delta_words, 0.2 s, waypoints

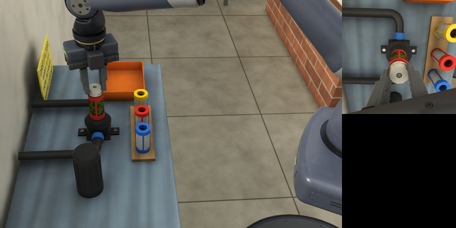R -152 601 788, 0 100 0, 92 0 40, 29. Camera 1569, 3 65 76, 100 -4 0

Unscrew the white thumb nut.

R left 1 ccw 21 open 13
